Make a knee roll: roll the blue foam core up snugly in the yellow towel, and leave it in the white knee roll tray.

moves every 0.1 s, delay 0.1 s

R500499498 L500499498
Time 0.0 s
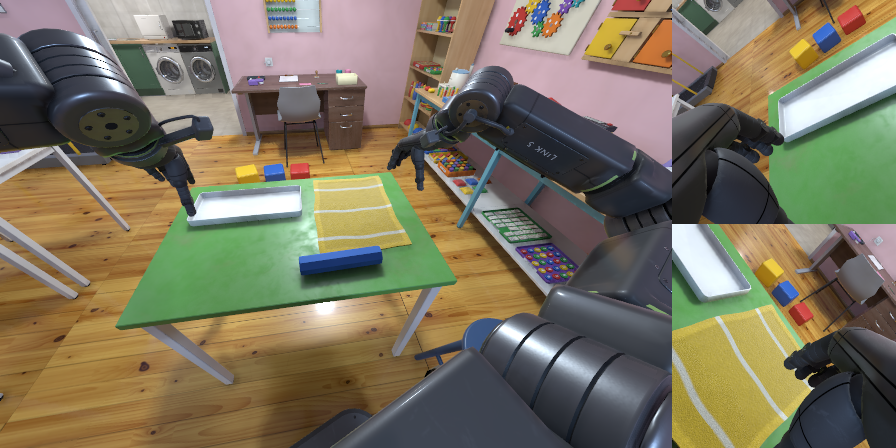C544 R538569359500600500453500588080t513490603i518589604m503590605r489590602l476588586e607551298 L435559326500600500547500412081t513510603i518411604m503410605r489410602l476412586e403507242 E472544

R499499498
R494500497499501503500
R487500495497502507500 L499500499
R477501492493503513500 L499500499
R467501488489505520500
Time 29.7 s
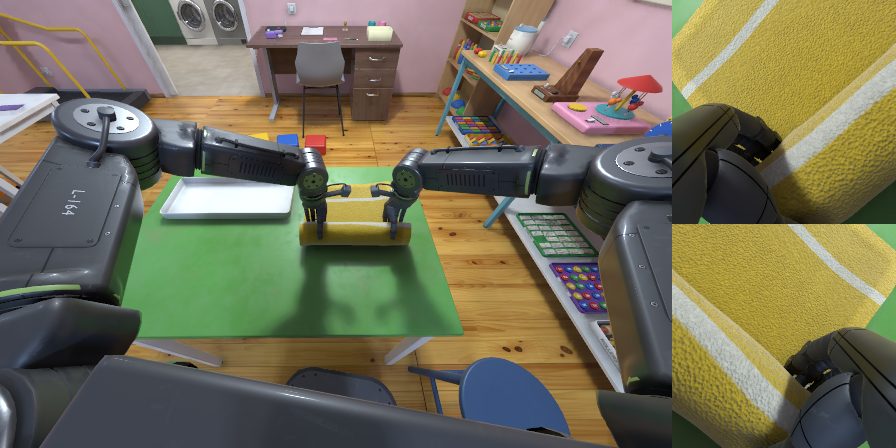C552 R536625338500585447499553585057t513505605i518575605m503575605r489576602l477571592e586544293 L488625338500585447500447415056t512494605i518426605m503425605r490424602l477430592e424544312 E508552

R500507480497500500500 L501507480
R500503488t500506501i500498501m501500500r500501500l500503500 L500503488499500500500t500493500i500503501m500501500r500499500l500496500
Rt500496501i500505501m500506500r500506500l500509498 L500500494t500505501i500495501m500494500r500493500l500491498
R500498499t500489500i500510500m500510500r500510500l500510497 L500498499t500513500i500492501m500490500r500491500l500489497
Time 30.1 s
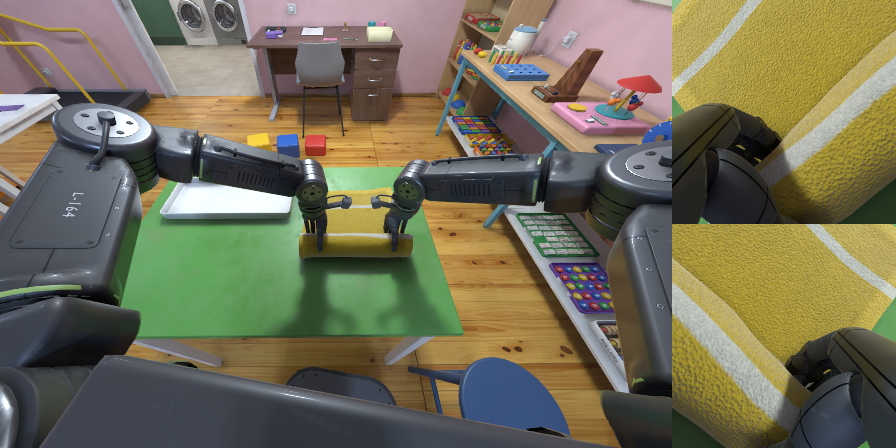C552 R536628331500583444499556583057t513505605i518575605m503575605r489576602l477572592e588545292 L488628331500583444500444417056t512494605i517425605m503425605r490424602l477429592e423545312 E508552

R500497501t500487498i500509499m500510499r500508500l500510496 L500497501t500513499i500492500m500490500r500492500l500490496e504497501
R500496501i500506499m500506500 L500496501i500494499m500494500
R500494502501500500500t500497499i500504499 L500495502501500500500m500498500
R500486506506500500500 L500486506506500500500t500501500
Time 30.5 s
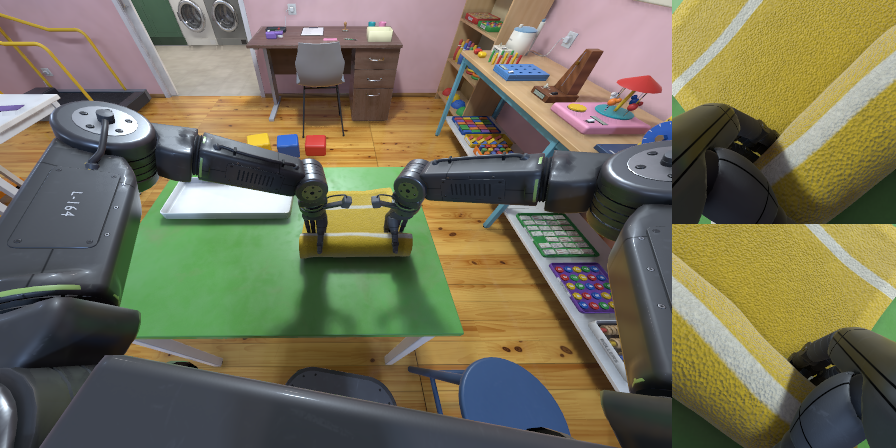C552 R536627331500583444499556583079t513493604i518585605m503585605r489586602l477584588e588545292 L488627331500583444500444417078t512506604i518416606m503415605r490415602l477417588e423544312 E508552

R499477510513500500500i499500500 L499477510513500500500
R499473508518499500500i500499500 L499474510518501500500
R498475503520497501500e511478489 L498478505520502499500
R497481494520495502500 L498483500520504498500
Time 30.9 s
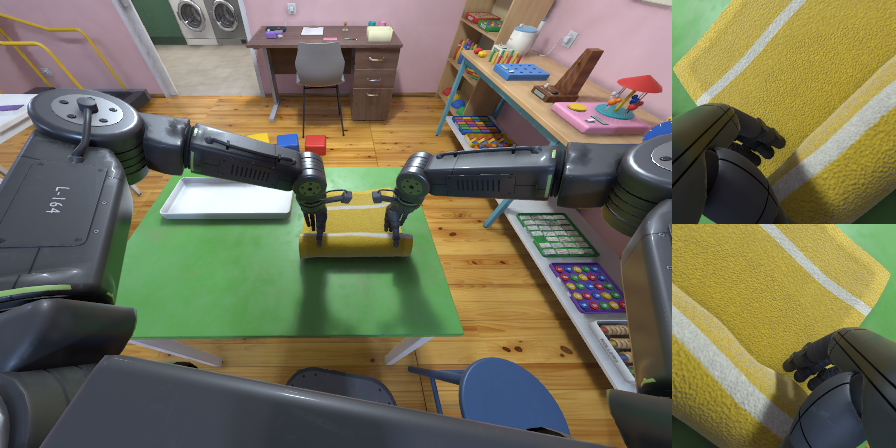C552 R536621334501589454499546589080t513493604i517586605m503586606r489586602l477585587e590541290 L488621334500588453500453412080t512507604i518414605m503414605r490414602l477417589e422539311 E508552

R495486487521493502500m500499500 L497486496521506498500
R494491480521493502500 L495489493521508498500e488490493
R493494476521492503500 L495492489521508498500
R493496474520492503500 L495494487521509498500
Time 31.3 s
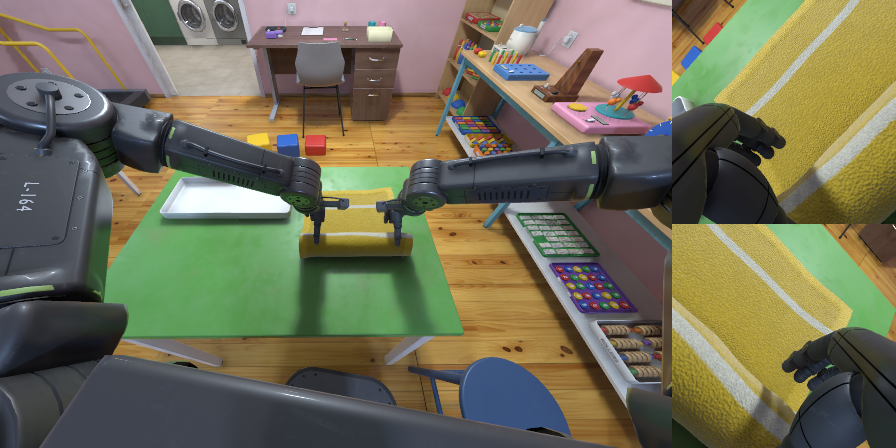C552 R534616333501597477492524597080t513493604i518585605m503586606r489586602l477585587e595535286 L487616335500597476494476403080t512507604i518414605m503414605r490414602l477417589e418535309 E508552

R493496474520491503500 L495496486521508498500
R493497475521491503500 L495496487521508497500
R493497477520492503500 L495497488520508497500
R495497483514495502500 L497497491514506498500
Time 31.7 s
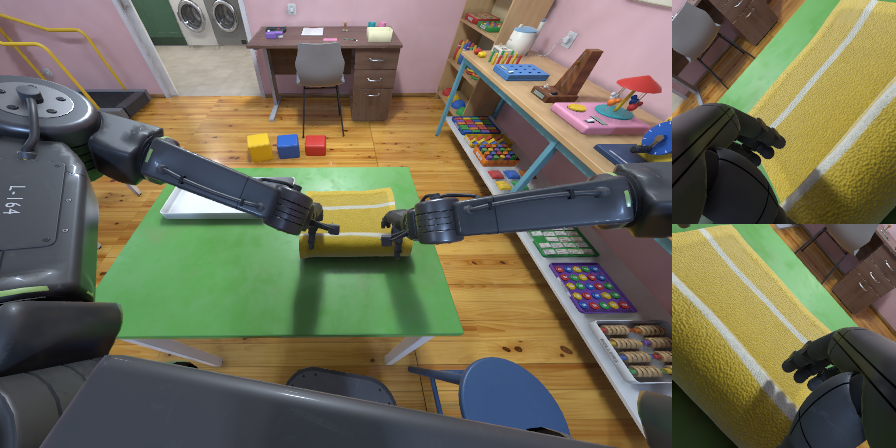C552 R532615325499600500482500598080t513493604i518586605m503586606r489586602l477585587e602538281 L485615332501600500484500401080t512507604i518414605m503414605r490414602l477417589e413536307 E508552

R497498491508497501500
Re500499500
hold
hold
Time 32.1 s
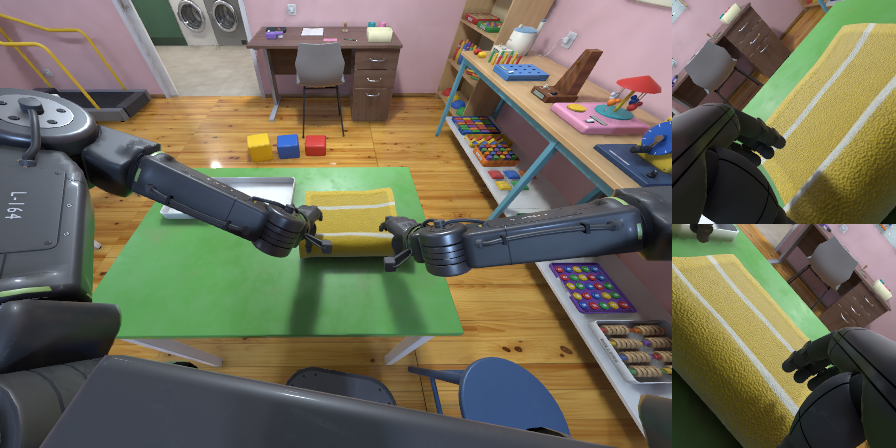C552 R531614322497599513478487597080t513493604i518586605m503586606r489586602l477585587e605542280 L485614330503599513479513403080t512507604i518414605m503414605r490414602l477417589e411538306 E508552

hold
hold
Lt505497501i500498499
Lt528481501i501493497m500492499r500497499l499497499
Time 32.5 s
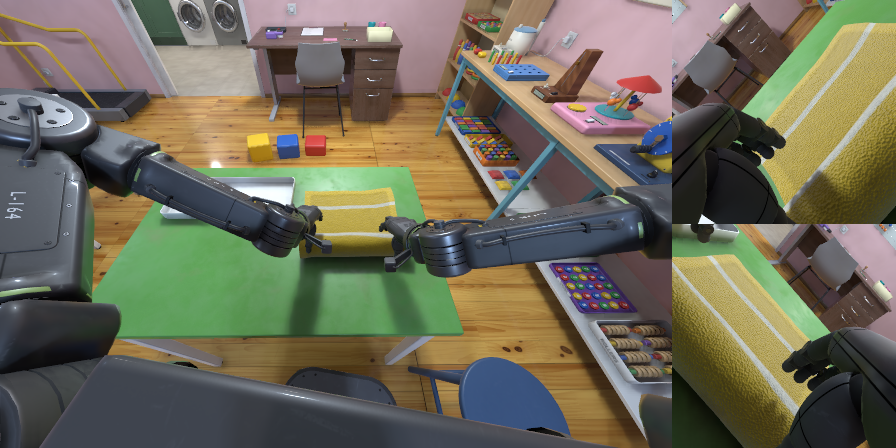C552 R531614322497599513477487596080t513493604i518586605m503586606r489586602l477585587e604541280 L484614330503599512479513403080t512507604i518414605m503414605r490414602l477417589e411538306 E508552

Lt547456490i503478489m500483497r499488497l498495497
Lt543435473i504472483m500465487r498480492l495489493
Lt513429461i504476482m501469485r497474486l492486489
Lt489447468i502486487m501482488r497480487l492487489
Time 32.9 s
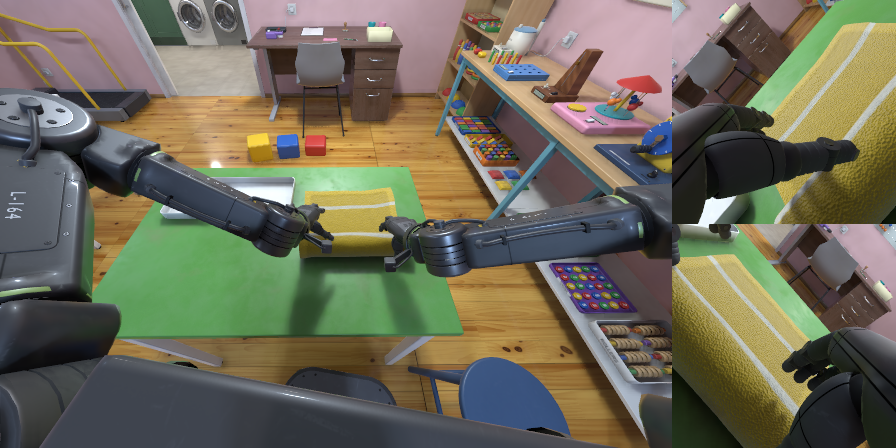C552 R531614322497599513477487597080t513493604i518586605m503586606r489586602l477585587e604541280 L484614330503599512479513403055t565455589i521389592m503386598r488398597l473409584e411538306 E508552

Lt483471482i501494494m500491492
Li500497496m500494494r499492493
Lt493496498i500498497l499498498
Rt504502501i500502500m500501500 Li500499498l500498498
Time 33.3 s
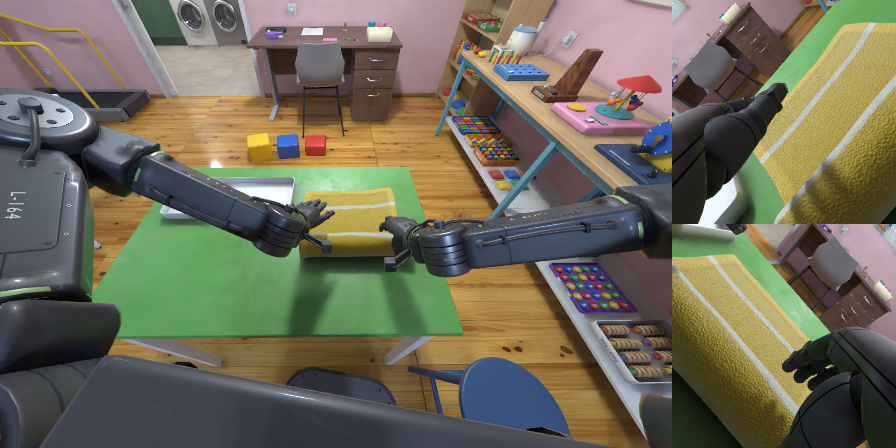C552 R531614322497599513477487596080t513493604i518586605m503586606r489586602l477585587e604541280 L484614330503599512479513403026t550415564i522380582m504372587r486380584l467399574e411538306 E508552

Rt526518501i501512495m500508499r500503499 Lt498499500l500498498
Rt546543491i502520490m500517497r499512497l498504498 Lt500499499r500499499l500498498
Rt544564474i504525483m500534487r498523491l495509494 Li500500501l499498498
Rt515571461i504523482m501531485r497528484l492512490 Lr500501500
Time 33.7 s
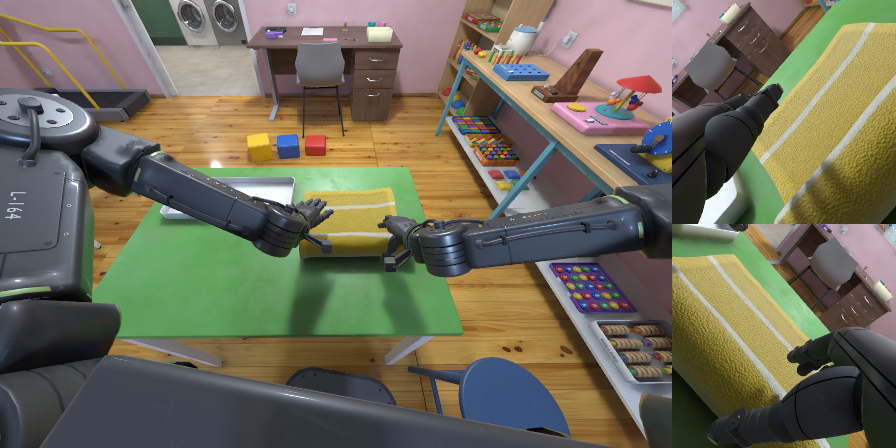C552 R531614322497599513477487597067t551520602i519599600m503599604r489594600l476588586e604541280 L484614330503599512479513403025t547413563i522379581m504371585r485378582l467397572e411538306 E508552

Rt489556466i502516486m501519489r497523484l492512489 Lt501500500r500501500
Rt482531480i501508492m500510491
Rt488512493m500505494r499505495 Lt499500500
Rt493504499i500501499r500502498l499503496 Lt498499500
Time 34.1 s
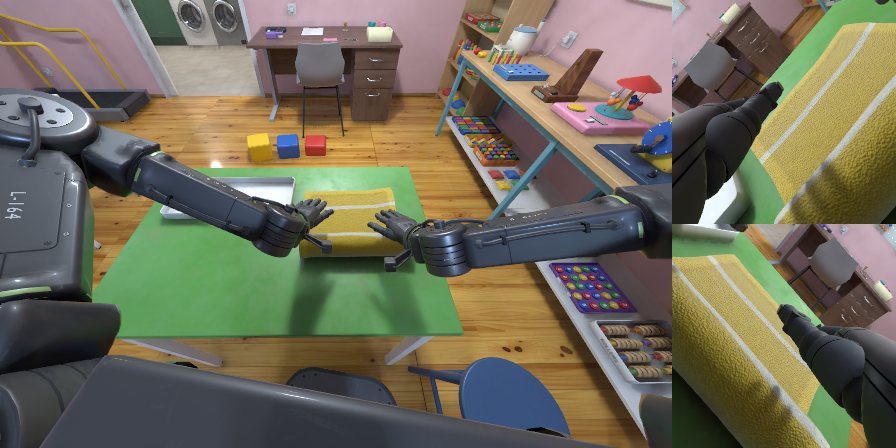C552 R531614322497599513477487597024t551585563i522617586m504627588r485621583l467600576e604541280 L484614330503599512479513403026t548413562i522379582m504371585r485379582l466396571e411538306 E508552

R496507496503499502500r500502498 L501502499501500499500t497499500
R490519491507496505500t498501500 L504505499503501498500t496498500e504504503
R486531486511494507500 L506507500505503497500t499500500
R484536485513493508500i500500499 L508508500507503496500t501501500
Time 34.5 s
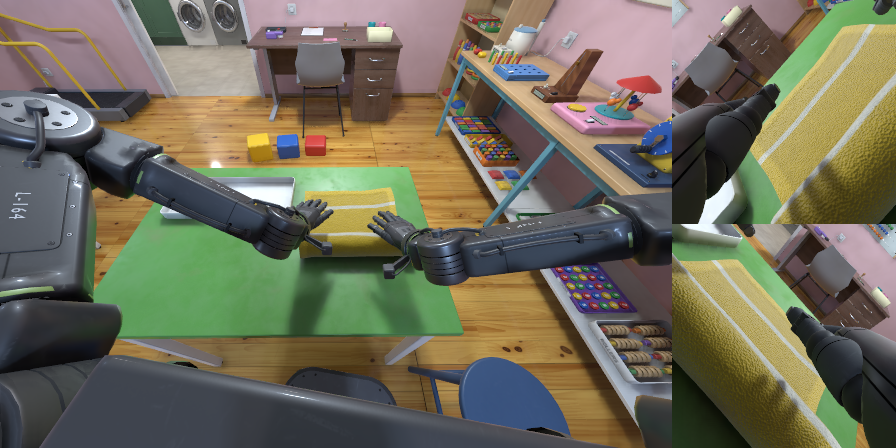C552 R529618321494598517475482595023t547587562i522618585m504629585r485623581l467600575e605544280 L485615330504599514479515403024t545412562i522379582m504371585r485379581l466396571e412539307 E508552

R486537485511494507500 L509509500507504496500t499500500
R491535488507496505500t501499500e501546493 L509510500507503496500t497499500
R495528498i501504495e500534494 L509510501506503496500t501500500
R498518515t499500500e497519499 L509509502506503496500t501500500
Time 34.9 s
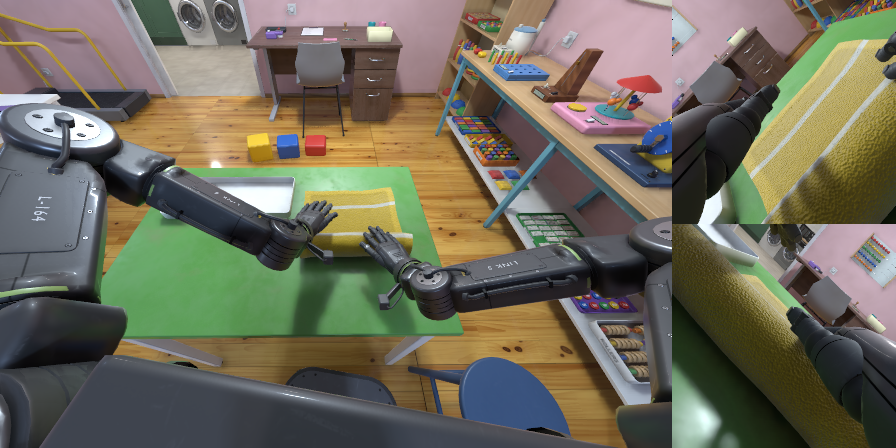C552 R524630317486595527471469591023t547587562i521616586m504629585r485622581l467600575e605560279 L488618331509597522475523406024t544412563i522379582m504371585r485379581l466396571e413543308 E508552

R499511531t499500500i502503496l499502497e492506506 L509509503506503496500t502501500
R499509544i502500499l500502497e488498512 L509508505505503497500
R499509551i502500499l500500499e484494516 L509507507e502516502
R499508554i502499499l500500499e481494518 L509506509502501499500e501516501
